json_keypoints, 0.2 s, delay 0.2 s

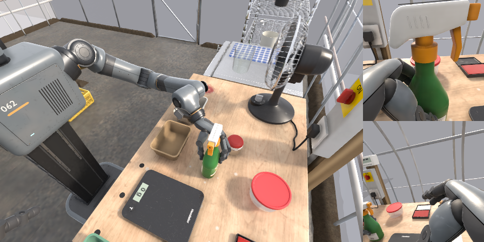R 473 -229 1163, 25 75 -61, 97 -16 20, 96, tips 17 -13 122, 29 106 124, 6 107 125, -18 107 121. L 653 134 957, 22 -56 -80, -97 -21 -12, 45, tips 16 -14 124, 26 -74 124, 6 -76 125, -15 -73 121. Camera 699 -190 1484, -29 61 -74, 91 41 -2
{"right": {"points": [442.7, -318.8, 1236.7, 416.5, -219.4, 1151.8, 528.7, -237.8, 1175.0], "thumb": [16.8, -12.7, 121.9], "index": [29.1, 105.9, 123.5], "middle": [5.6, 107.0, 124.6], "ring": [-18.0, 106.8, 121.1]}, "left": {"points": [626.5, 201.0, 1052.7, 621.4, 126.9, 953.0, 684.3, 140.5, 960.7], "thumb": [16.2, -13.7, 123.6], "index": [26.0, -74.0, 124.4], "middle": [5.6, -76.0, 124.5], "ring": [-14.9, -73.2, 121.4]}}

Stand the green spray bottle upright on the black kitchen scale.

{"right": {"points": [442.1, -318.7, 1237.1, 415.9, -219.3, 1152.2, 528.1, -237.7, 1175.4]}, "left": {"points": [616.6, 182.5, 1106.0, 619.1, 109.5, 1007.5, 667.9, 120.1, 1013.7], "thumb": [20.0, -54.0, 111.5], "index": [24.0, -52.4, 118.5], "middle": [5.6, -63.4, 121.2], "ring": [-14.9, -67.3, 120.4]}}
